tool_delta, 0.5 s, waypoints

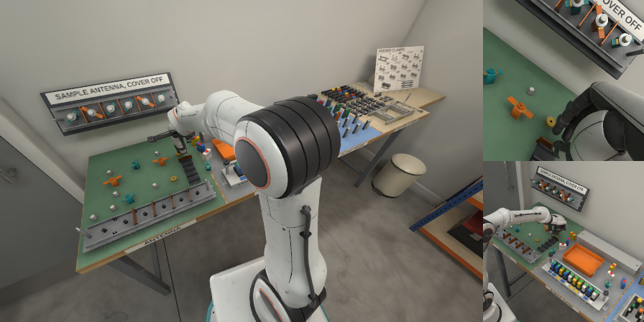R -267 541 600, -5 100 7, -47 -8 88, 7, tips 21 52 176, 34 80 178, 9 81 178, -14 57 94, -30 56 85. Base. Camera 611, 0 71 70, 100 0 0

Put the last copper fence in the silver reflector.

R499497533499498502499t500500500r500500500l499500500 B500500500
